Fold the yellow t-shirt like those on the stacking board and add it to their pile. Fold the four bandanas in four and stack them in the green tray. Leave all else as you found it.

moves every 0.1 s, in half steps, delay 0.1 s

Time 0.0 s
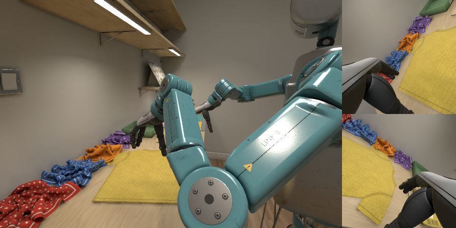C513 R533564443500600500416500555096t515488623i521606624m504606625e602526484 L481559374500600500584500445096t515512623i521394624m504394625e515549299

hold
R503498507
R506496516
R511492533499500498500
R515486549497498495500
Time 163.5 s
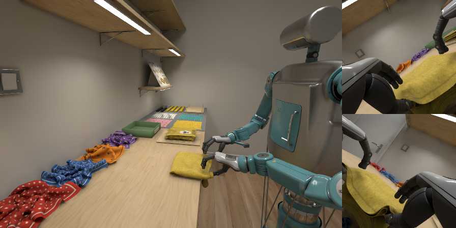C513 R550602452443579476420440491042t515519624i521576625m504574625e646573519 L542602414449579535576560475042t515481624i520423624m505424625e600562321

R508498500t500482500i500517500m500518500 L511496498t500518500i500484500m500483500
R510496500t500487500i500512500m500513500 L510496500t500514500i500487500m500487500
R510496500e503496507 L508498500
R509496498 L508496500
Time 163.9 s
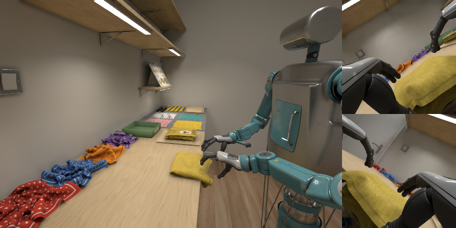C513 R552602452443579476420440491080t515500625i521594626m504594625e648573519 L544601414449579535576560475078t515499625i521406625m504407625e601562321

R509496498 L509496498
R511498498 L511496498
R510498500 L510496500
R508496500 L508496500
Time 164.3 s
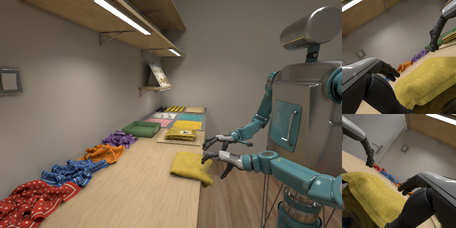C513 R554601452444579476420440491088t515495625i521598626m504598626e649572520 L546600414449579535576560475089t515505625i521401625m504402625e602562320

R508494500 L508496500
R509496498 L511496498
R509498498 L511496498
R506498499
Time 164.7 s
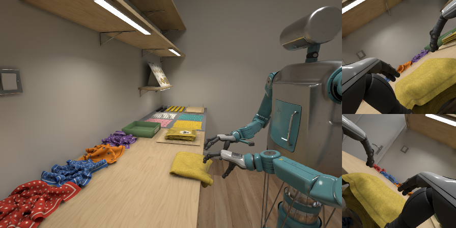C513 R556600451443579476420440491088t515495625i521598626m504598626e650572521 L548599414449579535576560475089t515505625i521401625m504402625e602562320

hold
hold
hold
R501504496500500502500t500494499i500507499m500507500 L501504502501502502500t500506499i500494499m500494500
R504506493501502506500t500493498i500508498m500508499 L503508505501502504500t500507499i500493499m500492500
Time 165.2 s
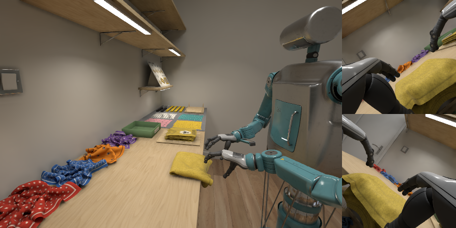C513 R557599451443579476420440491088t515495625i521598626m504598626e651572521 L549599414449579535576560475089t515505625i521401625m504402625e603562319

R505512489502502509500m500507500 L506512508502502509500
R505516487503504513500 L508516508501504513500
R505520487503504515500m500501500 L508522510503504515500
R506524485502504517500e529514456 L508524510504504517500t500501500
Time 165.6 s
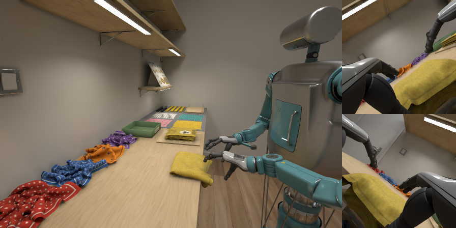C513 R557601449438575478424435491096t515489623i521606624m504607625e655574516 L550601415445575536572564475096t515511623i521394624m504394625e605564320

R501526486504504517500t501499500e520514460 L506524508504506517500
R499526487504506519500t500499500e508512465 L505524505504506519500
R496524489504504519500e493510476 L501526502504504519500
R494522490502502519500 L498526501502504519500
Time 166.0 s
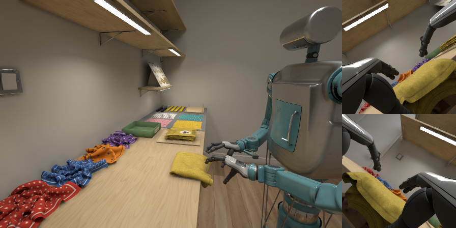C513 R557606447429568482432427492096t516488623i521606624m504607625e659577507 L551606417438567540562574474096t515512623i521394624m504394625e607567323

R488524497502502519500 L491526504502502519500
R481524502502500519500 L483524504502500519500
R476522507502500519500 L476522507502500519500
R471520510502500519500 L470520505502500517500
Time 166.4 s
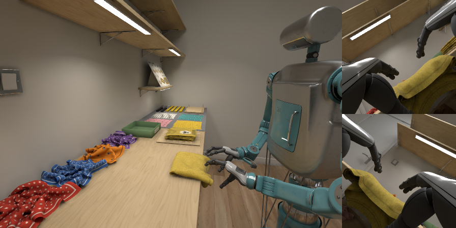C513 R555611446420557484443418492096t515487623i521606624m504607625e653578506 L549611417429557542551582474096t515512623i521394624m504394625e607570328

R467514509501500513500 L466514506502500511500
R463508508 L463508508501500504500
R463506508 L463504508
R465506508 L466506506
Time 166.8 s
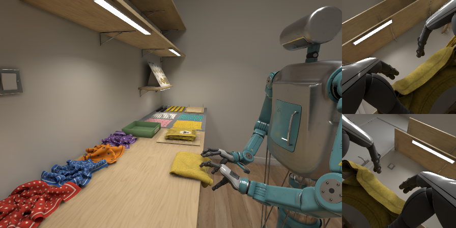C513 R548614448415549484451413491096t515487623i521606624m504607625e645579505 L542614419425550543543587475096t515512623i521394624m504394625e604571334

R474510506 L474512506
R487516503 L487516503
R496518501 L496516501
R500514500 L500514500
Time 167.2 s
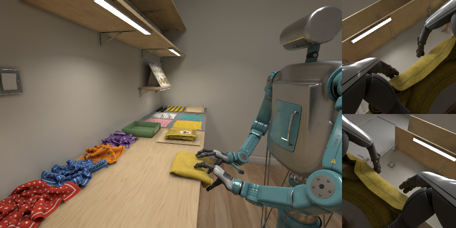C513 R542616449415550484451413491096t515487623i521606624m504607625e640579504 L536616420425550543543587475096t515512623i521394624m504394625e602572337

L500508500
hold
hold
hold
hold
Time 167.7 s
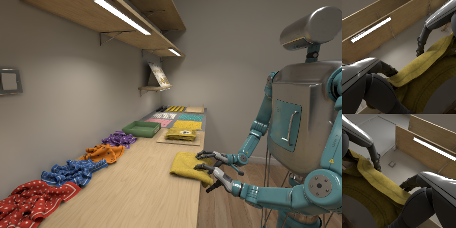C513 R542618449415550484451413491096t515487623i521606624m504607625e639579503 L536618420425550543544587475096t515512623i521394624m504394625e602572339

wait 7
R500502500
R500506500 L500504500
R500508500 L500508500
R500510500 L500510500
R500510500
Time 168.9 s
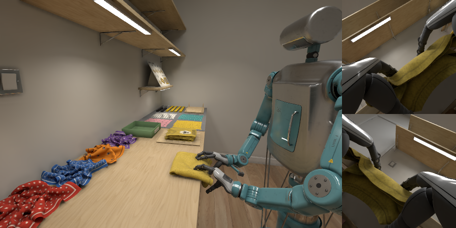C513 R542619449415550484451413491096t515487623i521606624m504607625e639579503 L536619420425550543543587475096t515512623i521394624m504394625e602572339

L500504500
R498504500 L498502501
R494504501m500499500 L493502503
R489504502 L489502502
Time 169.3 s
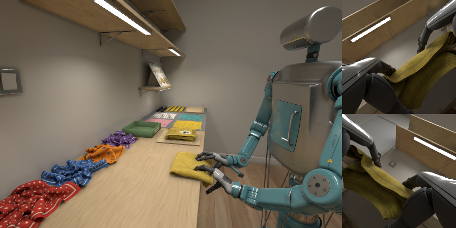C513 R542620449415550484451413491096t515487623i521607624m504607625e638580502 L536620420425550543543587475096t515512623i521394624m504394625e602573340

R487504503i500499500 L487502503
R487504503 L487500503
R487502503i500498501m500498501 L487500503
R487502503 L487502503
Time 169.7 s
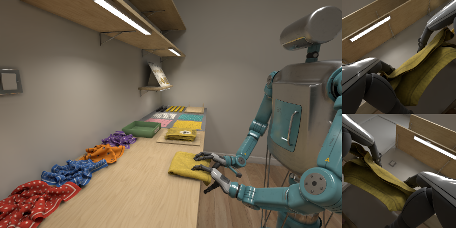C513 R540621449415549484451413491096t515487623i521607623m504607625e636580502 L533620421425550543543587475096t515512623i521394624m504393625e600572341

R485504503 L487502503
R487504503 L487502503
R491502502i500497500m500497500
hold
